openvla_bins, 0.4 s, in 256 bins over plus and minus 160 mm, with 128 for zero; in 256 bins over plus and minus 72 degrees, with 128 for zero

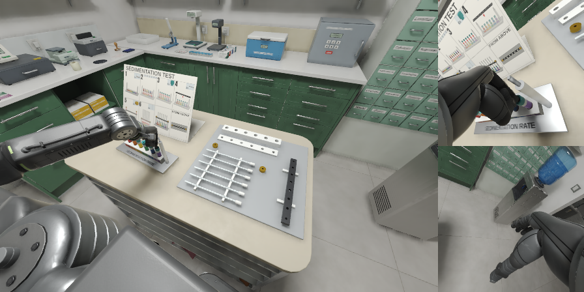R 475 150 246, 0 71 71, 85 -38 37, 81, tips 13 -10 103, 18 89 104, 3 90 105, -11 90 102, -24 88 86. L -250 -1 624, 0 71 70, -11 70 -71, 0, tips 18 -37 67, 15 -39 104, 5 -37 62, -8 -34 56, -18 -32 50. Base. Head 29 45. Camera 1397, 0 -71 -70

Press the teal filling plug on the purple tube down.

129 129 127 128 128 128 255 128 128 128 128 128 128 128 128 128 128 128 128 128 128 128 128 126 125 128 128 128 0 128 128 128 128 128 128 128 128 128 128 128 128 128 128 128 128 128 128 128 128
